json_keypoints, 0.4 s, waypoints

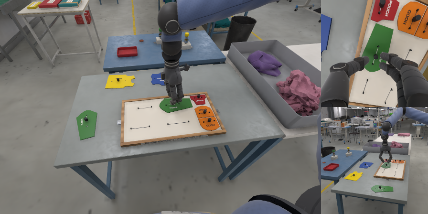R 653 -152 69, -4 -6 -100, -97 -23 5, 28, tips 0 -26 177, 15 24 178, -15 25 178. Base. Camera 134 -17 605, 65 -9 -76, -15 -99 0
{"arm": {"points": [657.9, -144.9, 188.6, 676.3, -146.7, 67.6, 629.8, -157.5, 70.2], "thumb": [0.0, -25.8, 176.9], "index": [15.2, 24.4, 178.1], "middle": [-15.2, 24.6, 178.3]}, "base": [0.0, 0.0, 0.000]}

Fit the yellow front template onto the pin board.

{"arm": {"points": [755.5, -34.3, 198.5, 775.8, -33.8, 77.8, 728.6, -43.1, 79.5], "thumb": [0.0, -26.0, 176.8], "index": [15.2, 24.8, 178.1], "middle": [-15.2, 24.9, 178.3]}}
